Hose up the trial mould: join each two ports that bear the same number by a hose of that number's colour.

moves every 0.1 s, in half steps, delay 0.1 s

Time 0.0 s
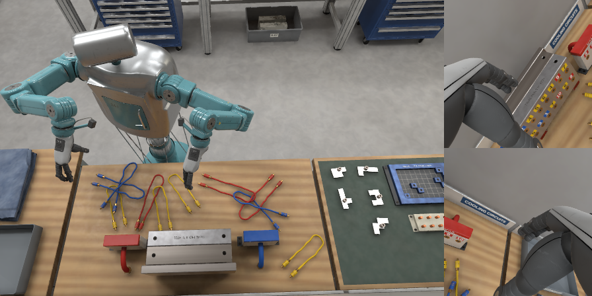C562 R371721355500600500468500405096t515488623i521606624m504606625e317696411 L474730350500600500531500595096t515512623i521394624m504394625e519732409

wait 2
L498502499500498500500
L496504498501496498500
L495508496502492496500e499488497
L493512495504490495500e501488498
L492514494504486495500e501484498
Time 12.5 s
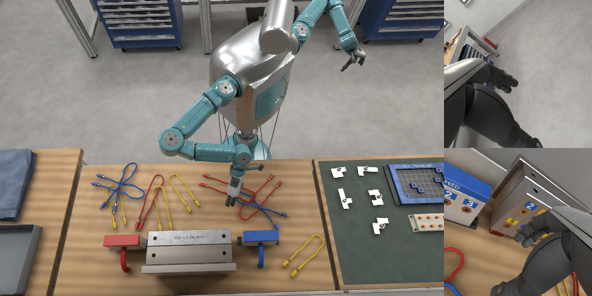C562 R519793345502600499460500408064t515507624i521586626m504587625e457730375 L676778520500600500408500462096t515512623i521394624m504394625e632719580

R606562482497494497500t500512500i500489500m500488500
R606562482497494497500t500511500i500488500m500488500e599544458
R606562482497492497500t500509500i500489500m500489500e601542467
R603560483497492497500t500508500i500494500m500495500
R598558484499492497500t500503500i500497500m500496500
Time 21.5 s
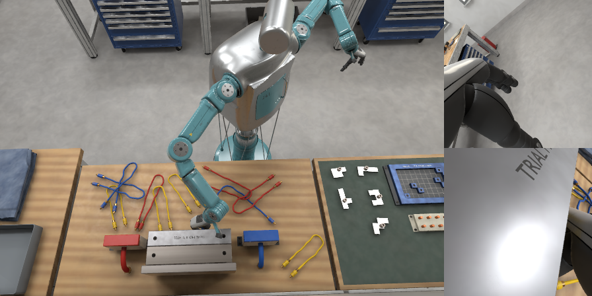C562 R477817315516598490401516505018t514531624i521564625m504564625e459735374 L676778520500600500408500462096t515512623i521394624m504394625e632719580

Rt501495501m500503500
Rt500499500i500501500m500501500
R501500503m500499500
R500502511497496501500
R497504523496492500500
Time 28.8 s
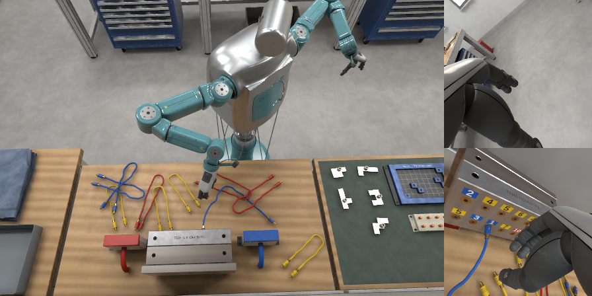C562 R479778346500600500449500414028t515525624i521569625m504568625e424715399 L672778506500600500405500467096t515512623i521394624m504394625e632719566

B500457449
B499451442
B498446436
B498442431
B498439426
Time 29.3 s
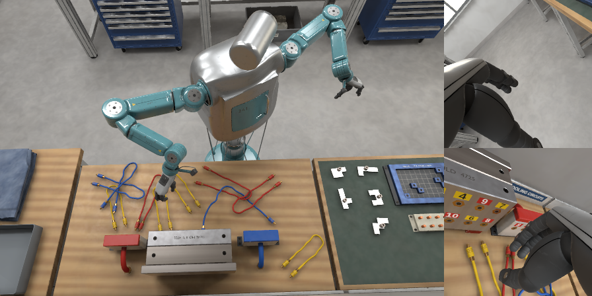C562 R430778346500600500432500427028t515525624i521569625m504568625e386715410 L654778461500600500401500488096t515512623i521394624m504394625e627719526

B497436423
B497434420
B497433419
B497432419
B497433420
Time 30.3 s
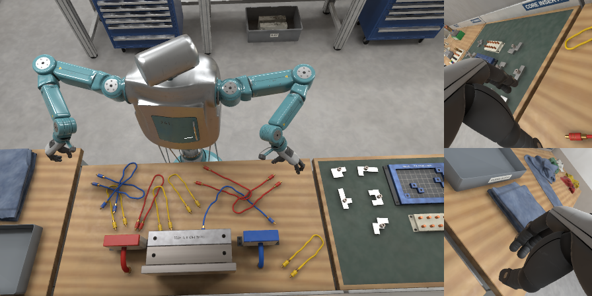C562 R310778397500600500403500477028t515525624i521569625m504568625e309715475 L560778369500600500411500545096t515512623i521394624m504394625e574719438

B499455446
B500461453
B500468462
B500475470
B500483479
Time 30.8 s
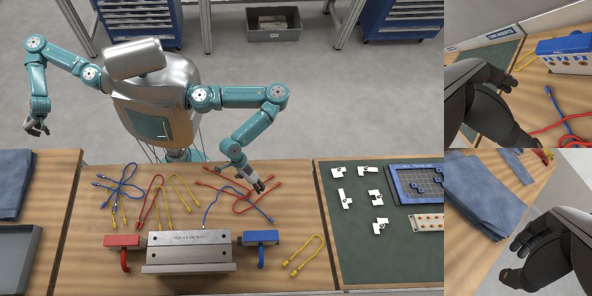C562 R281778426500600500400500495028t515525624i521569625m504568625e296715500 L521778353501600500421500561096t515512623i521394624m504394625e551719420

B500490488
hold
hold
hold
hold
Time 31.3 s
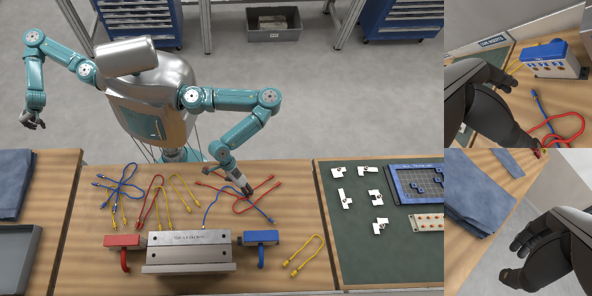C562 R277778431500600500400500498028t515525624i521569625m504568625e294715504 L515778351500600500422500563096t515512623i521394624m504394625e547719418

hold
hold
hold
L513510495499486502500t500499500i500501500m500502500
L527522488498470504500t500493501i500507501m500507500
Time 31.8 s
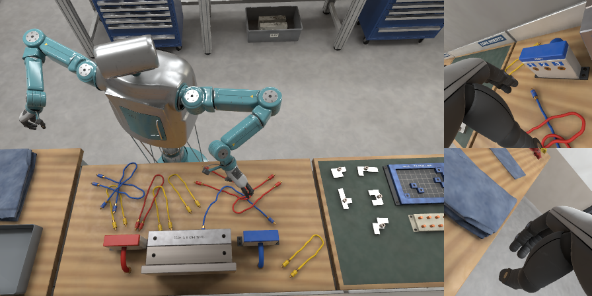C562 R277778431500600500400500498028t515525624i521569625m504568625e294715504 L515778351500600500422500562096t515512623i521394624m504394625e547719418

L541534481498454506500t500489501i500512501m500512500
L549540477496446505500t500485501i500514501m500512500
L553542477496442505500t500487500i500512500m500512500
L553542479494440504500t500488500i500511500m500512500
L553542479494440504500t500487500i500511500m500512500
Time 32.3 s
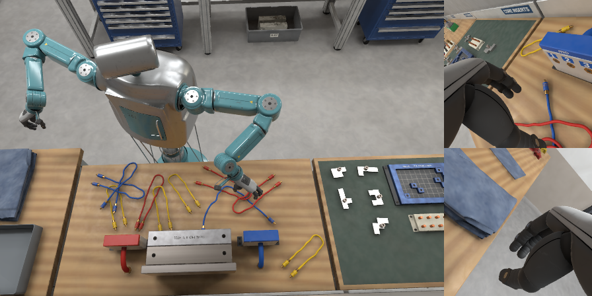C562 R277778431500600500400500498028t515525624i521569625m504568625e294715504 L527787346496600496402497522070t515495624i521412626m504410625e546721409

L553542479495440502500t500486500i500512500m500512500
L551542476493442501500t500489500i500512500m500512500
L551542476493442501500t500490500i500511500m500512500
L551542478493442501500t500493500i500506500m500505500
L548540479492444499500t500498500i500504500m500505500
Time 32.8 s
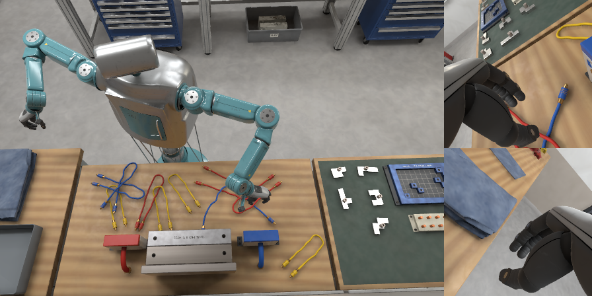C562 R277778431500600500400500498028t515525624i521569625m504568625e294715504 L541799339497599489405494468035t515478624i521429626m504428625e543726399

L543534481492450499500i500501500m500501500
L536530483494456499500t500495499i500506499m500504499
L530526485496464498500t500498500i500501500m500501500
L524520489496472498500t500495499i500504499m500502499
L514510493496484498500t500501500i500498500m500500501
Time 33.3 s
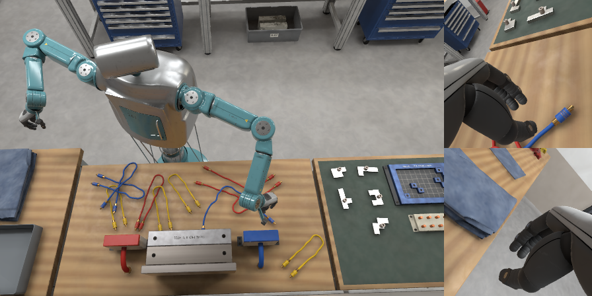C562 R277778431500600500400500498028t515525624i521569625m504568625e294715504 L551807334504599484426492433027t515474624i521434625m504432625e539730390

hold
L500500500500500500500
hold
L503504499m500500499
L512524488
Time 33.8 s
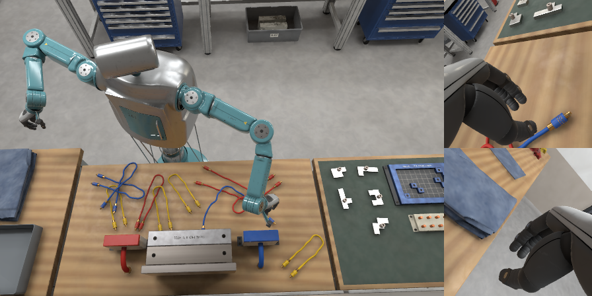C562 R277778431500600500400500498028t515525624i521569625m504568625e294715504 L552808334505598483429491430028t515475624i521432625m504432626e539730390

L518548477500498500500
L514562482
L506560492
L500536500
L499512502
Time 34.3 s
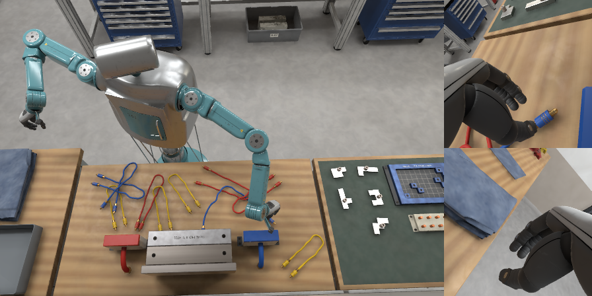C562 R277778431500600500400500498028t515525624i521569625m504568625e294715504 L555821331505598483430491429028t515475624i521432625m504432625e534736384

hold
hold
L499520502e493502491
L498538504
L497542501
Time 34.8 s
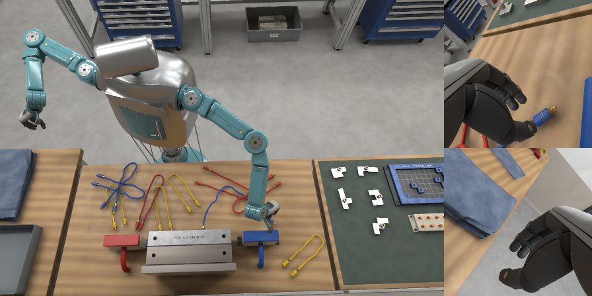C562 R277778432500600500400500498028t515525624i521569625m504568625e294715504 L555825331505598483430491430028t515475624i521432625m504432625e533737382

L500538500
L502532496
L502528496
L501518498
hold
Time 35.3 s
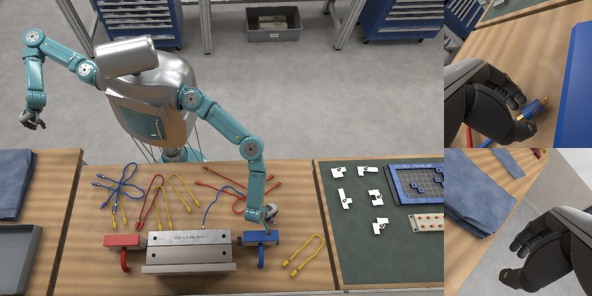C562 R277778431500600500400500498028t515525624i521569625m504568625e294715504 L555833331505598483430491429028t515475624i521432625m504432625e529742379

hold
Lt500498500i500502500m500502500
Lt500496500i500504500m500504500
L500500500
Lt500496500i500504500m500504500
Lt500497500i500504500m500504500
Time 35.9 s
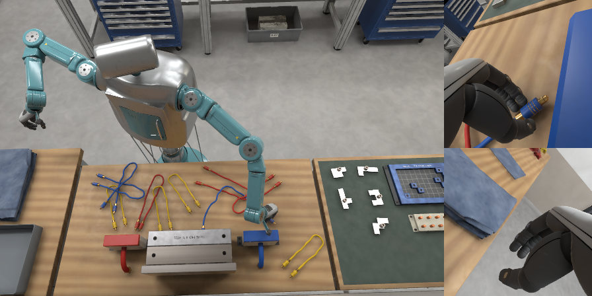C562 R277778431500600500400500498028t515525624i521569625m504568625e294715504 L555833331505598483430491429020t515471624i521436625m504436625e529742379

Lt500497500i500504500m500504500
Lt500497500i500504500m500504500
Lt500497500i500505500m500504500
Lt500502500i500499500m500504500
L500502500m500504500
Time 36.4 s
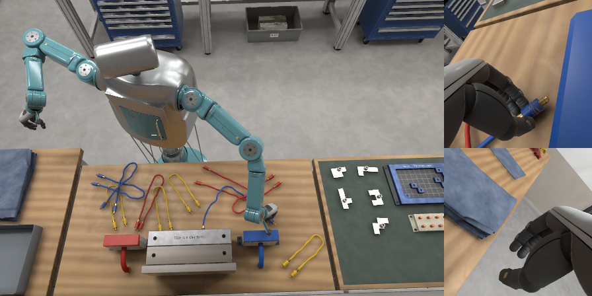C562 R277778432500600500400500498028t515525624i521569625m504568625e294715504 L555833331505598483430491429014t515469624i521440626m504442625e529742379

Lt500498499i500502499m500499500
Lt501482495i499512496m500503498
Lt503468488i499522492m500507496
Lt505461481i498526488m500512494
Li498526487
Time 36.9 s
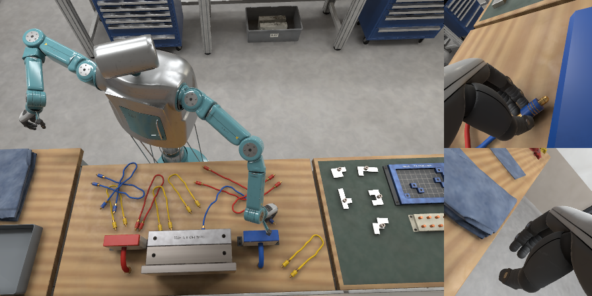C562 R277778432500600500400500498028t515525624i521569625m504568625e294715504 L555833331505598483430491429010t515467624i523442625m504442625e529742379

Lt505462481i497526487m501513494
L500504500
Lt505462480i498527487
L500506500
hold
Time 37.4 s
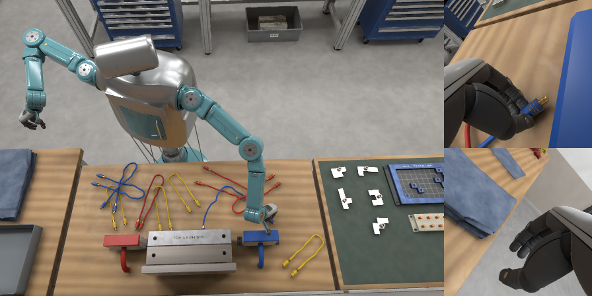C562 R277778432500600500400500498028t515525624i521569625m504568625e294715504 L555833331505598483430491429009t515466624i520441625m504443625e529742379

hold
L499484502
L500458504t505461480i499528486m501513494
L502436505503500499500
L499428508504502500500
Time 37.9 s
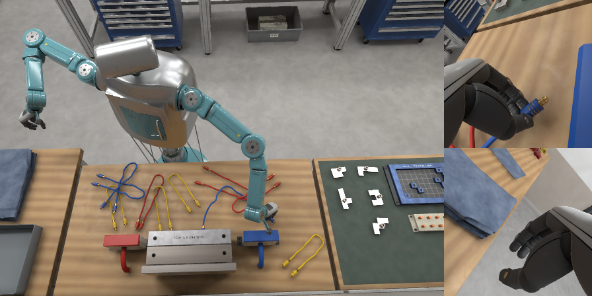C562 R277778431500600500400500498028t515525624i521569625m504568625e294715504 L555826331505598483430492429009t515466624i521442625m505443625e533738382

L498418510507508499500
L497414512507518499500
L495438511506534501500
L494468508506548501500
L493496506506554501500
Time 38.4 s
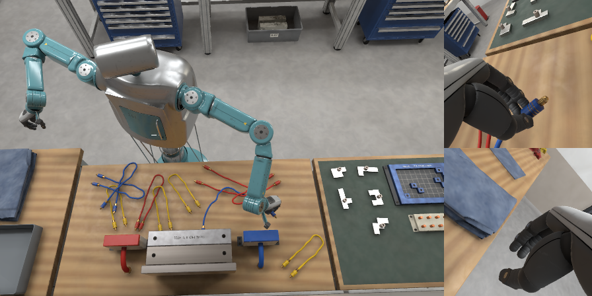C562 R277778432500600500400500498028t515525624i521569625m504568625e294715504 L554809334503599488415496447009t515466624i522442625m506443625e540729391

L493510501506554502500
L494520499506554502500
L493526495506550501500
L494532493504540500500
L495530491502530501500
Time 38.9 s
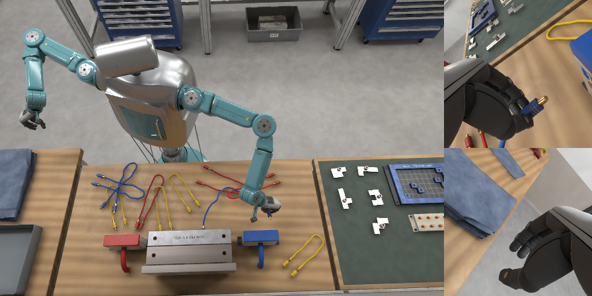C562 R277778432500600500400500498028t515525624i521569625m504568625e294715504 L552814334497600493401497489009t515466624i522442625m506444625e542728396

L498520495500516500500
hold
hold
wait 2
L501500478
L500502459
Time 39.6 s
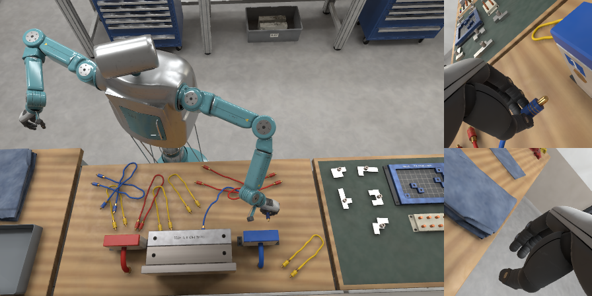C562 R277778431500600500400500498028t515525624i521569625m504568625e294715504 L552817333497600493400497496009t515466624i522442625m506444625e541729394

L500504450500498500500
L500502454
L501500463
L500500474
L500498480500500500500
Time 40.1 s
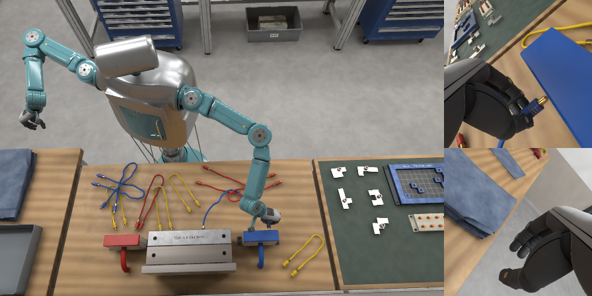C562 R277778431500600500400500498028t515525624i521569625m504568625e294715504 L552817321497600493400496495009t515466624i522442625m506444625e537733387

L499496482500498500500
L495492481497498501500
L494490478497498501500e492496488
L495494482497498501500t506469484i498523489m499511495
L499500493
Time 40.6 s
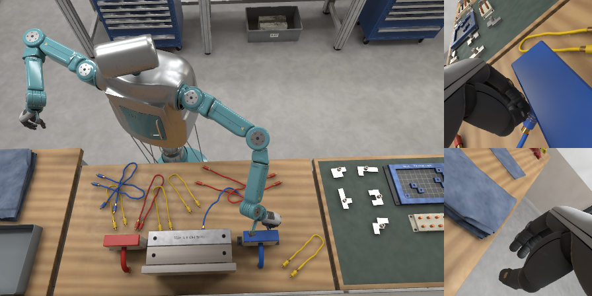C562 R277778432500600500400500498028t515525624i521569625m504568625e294715504 L551816317496600492400496493000t513453620i521450623m505448623e534734384

Li498520490m500510495
Lt502506505i500498502m500501502
Lt503505505i500499502m500501502
Lt502503503
Lt503489496i499509497m500505498
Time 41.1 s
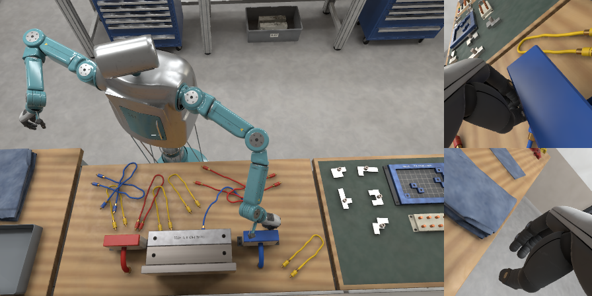C562 R277778431500600500400500498028t515525624i521569625m504568625e294715504 L551816317496600492400496493000t513457624i521448626m504448626e534734384

Li499510496
Lt502497499i500504499m500502499
L501500507t502499500
L503502514500502500500t502499500i500502499
L503502519
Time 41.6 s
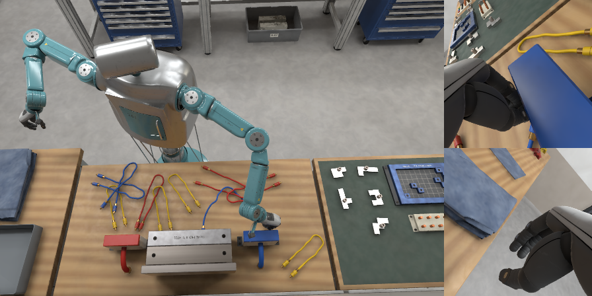C562 R277778431500600500400500498028t515525624i521569625m504568625e294715504 L551816318496600492400496493000t514457624i522449626m504449625e535733385

L503502519503502499500
L503502523503502499500
L502502527t501498499
L500500535
L499500543
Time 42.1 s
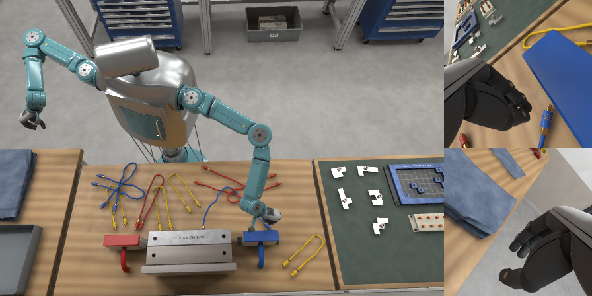C562 R277778431500600500400500498028t515525624i521569625m504568625e294715504 L552817325497600493400496495000t514457624i522449625m504449625e538731390

L500500546
L500500541
L500500526
hold
hold
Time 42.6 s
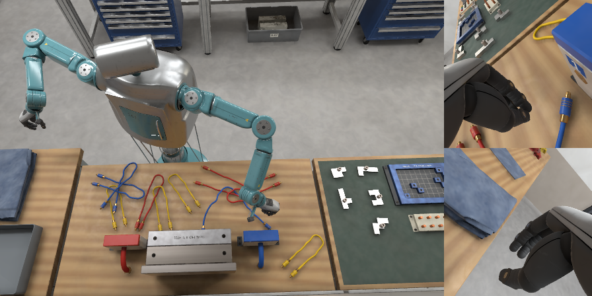C562 R277778432500600500400500498028t515525624i521569625m504568625e294715504 L552817333497600493400496494000t514457623i522449625m504449625e542729395

hold
Lt501499500i500501500m501500500
Lt501506500i500495501m500494500
Lt501515500i501486501m500488500
Lt501518501i500485500m500484501
Li499487499m500488500
hold
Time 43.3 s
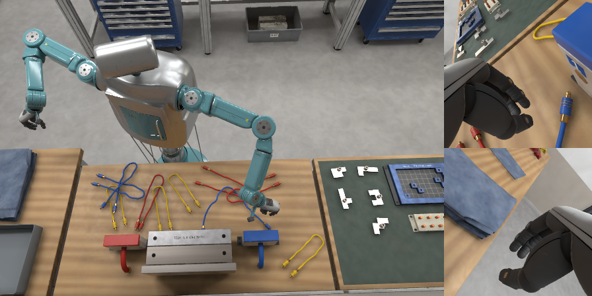C562 R277778431500600500400500498028t515525624i521569625m504568625e294715504 L551817333497600493400496494020t515471624i522436626m504436626e541729395

hold
Lt501500500i500499500m500499500
hold
Lt500499500
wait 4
L499472502
L495444502500504500500
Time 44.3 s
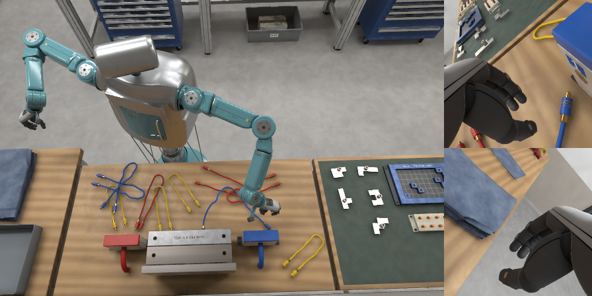C562 R277778431500600500400500498028t515525624i521569625m504568625e294715504 L551816333497600493400496494028t515475625i521431625m504432625e542728396

L482426507500510500500
L467420516503518499500
L447418527503532497500
L429420535503542497500
L415426540505548498500e512482553
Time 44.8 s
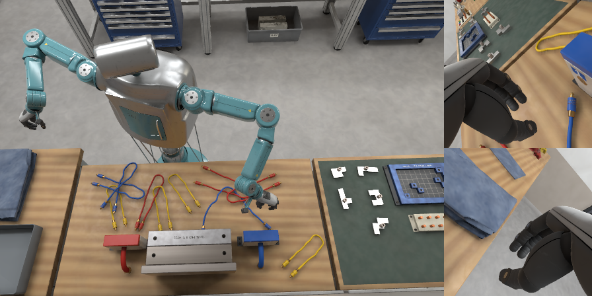C562 R277778431500600500400500498028t515525624i521569625m504568625e294715504 L543796337497600495401498512028t515475625i521431625m504432625e546721408

L408434543505552498500e507488544
L408444543505554498500e505490539
L412452543505552498500
L431464529503542497500
L452474514503530499500
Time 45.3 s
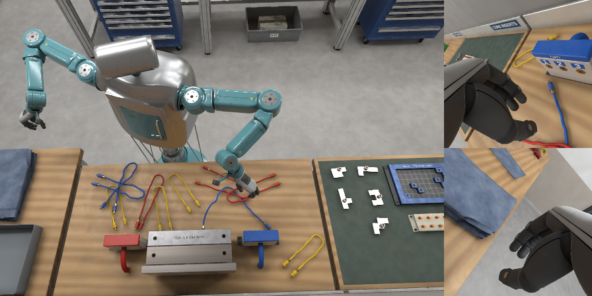C562 R277778432500600500400500498028t515525624i521569625m504568625e294715504 L520780349500600499416500555028t515475625i521431625m504432625e547719417

L477488503503516499500
hold
hold
hold
B500501501
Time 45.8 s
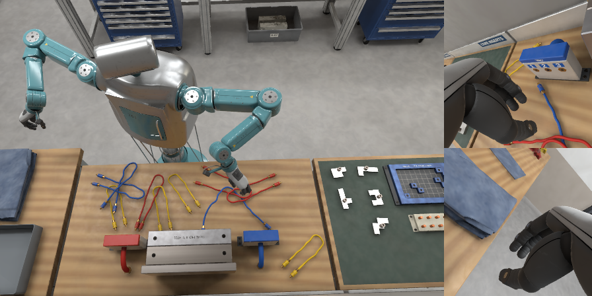C562 R277778431500600500400500498028t515525624i521569625m504568625e294715504 L516778350501600500422500563028t515475625i521431625m504432625e547718417

B500505504
B500512509
B501519514
B501524519
B500530524
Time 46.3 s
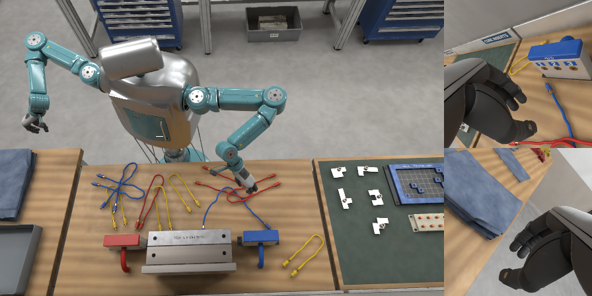C562 R285778423500600500400500494028t515525624i521569625m504568625e299715496 L527778351500600500420500560028t515475625i521431625m504432625e556718420

B500535528
B500541532
B500546535
B500550539
B500554543
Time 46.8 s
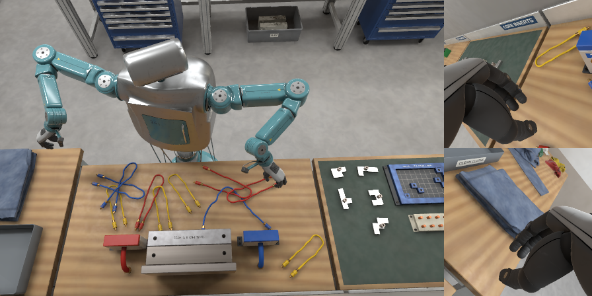C562 R312778400500600500402500482028t515525624i521569625m504568625e317715474 L561778359500600500413500549028t515475625i521431625m504432625e581718431

B500559546
B500562549
B499565551
B499568553
B499570555
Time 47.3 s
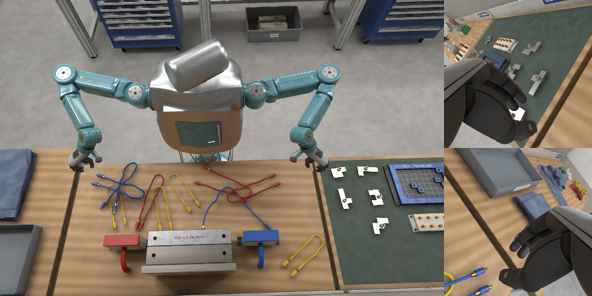C562 R358778371500600501407500464028t515525624i521569625m504568625e349715445 L610778378500600500405500532028t515475625i521431625m504432625e616718452

B499571556
B499572557
B499573557
B499573557
B499572557
